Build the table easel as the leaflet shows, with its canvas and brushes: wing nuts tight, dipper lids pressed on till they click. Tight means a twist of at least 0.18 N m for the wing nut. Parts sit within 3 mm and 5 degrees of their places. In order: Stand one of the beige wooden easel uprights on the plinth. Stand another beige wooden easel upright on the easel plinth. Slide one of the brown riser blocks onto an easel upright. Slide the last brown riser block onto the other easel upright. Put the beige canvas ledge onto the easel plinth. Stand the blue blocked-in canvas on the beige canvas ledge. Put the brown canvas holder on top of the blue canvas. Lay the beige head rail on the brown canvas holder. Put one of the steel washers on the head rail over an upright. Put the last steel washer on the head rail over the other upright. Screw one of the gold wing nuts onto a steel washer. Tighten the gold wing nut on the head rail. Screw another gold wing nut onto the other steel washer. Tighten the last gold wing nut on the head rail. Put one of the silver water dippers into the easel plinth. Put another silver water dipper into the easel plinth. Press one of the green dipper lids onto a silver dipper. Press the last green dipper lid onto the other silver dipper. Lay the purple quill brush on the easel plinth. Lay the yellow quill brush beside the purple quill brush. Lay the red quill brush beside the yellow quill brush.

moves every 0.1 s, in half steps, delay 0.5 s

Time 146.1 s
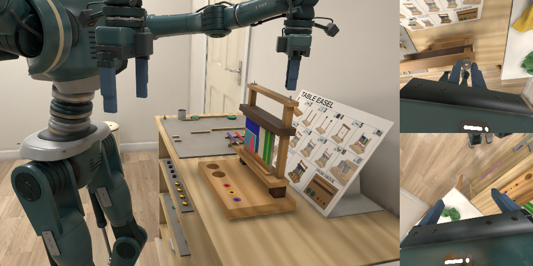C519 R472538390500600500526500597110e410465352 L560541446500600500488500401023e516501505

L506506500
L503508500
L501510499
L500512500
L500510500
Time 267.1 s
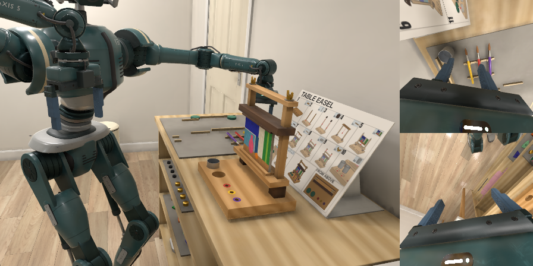C519 R435560427500600500550500587110e364488406 L572594554499600499402500522056e512537596

L501522499501512499500
hold
hold
hold
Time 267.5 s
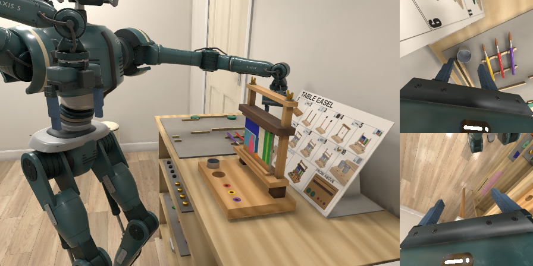C519 R435560427500600500550500587110e365487405 L583601555500600500411500546056e514540587

L501514499497498500500
L501530499
L500540500499500501500
L499540499
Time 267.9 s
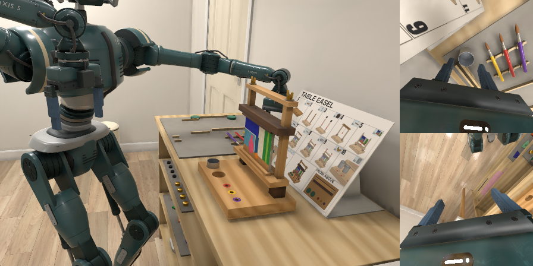C519 R435560427500600500550500587110e365487405 L583603555500600500414500551056e514541586

L500532497
L500522500
L500510500
hold
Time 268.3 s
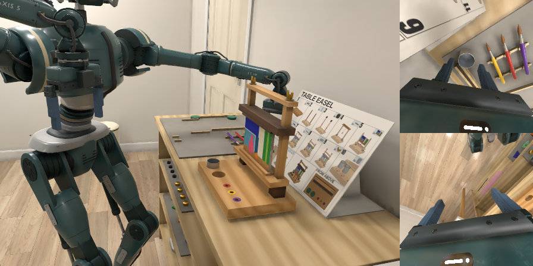C519 R435560427500600500550500587110e365487405 L583607555500600499413500550056e514543585

hold
L500500500
L500500500500500500460
L500500500500500500460
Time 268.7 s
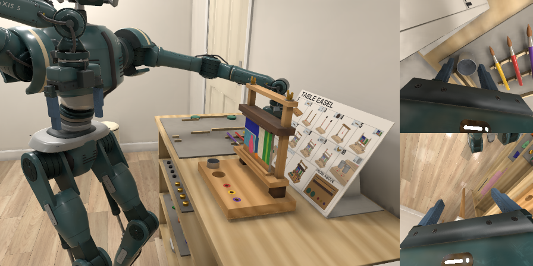C519 R435560427500600500550500587110e365487405 L583614555499600499413500550056e514545583

L500500500500500500460
L500500500500500500460
L500500500500500500490
L500500500500500500490
L500498500500500500490
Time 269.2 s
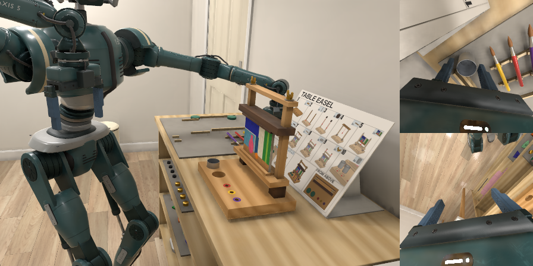C519 R435560427500600500550500587110e365487405 L583614555500600499413500550045e514545583

L500484500
L500470500500498500500
L497462500500484500500
L490462498500470500500
L477460497500464500500
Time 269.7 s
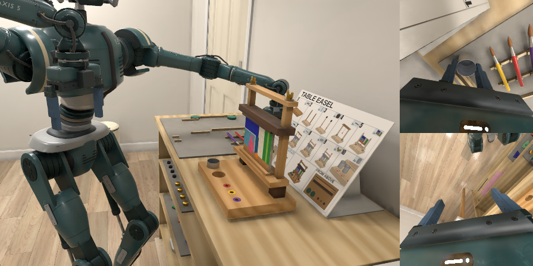C519 R435560427500600500550500587110e365487405 L583614555500600499413500550040e514545583

L463458496500464500500
L444454493499464501500
L427452490499464501500
L410452487501468501500
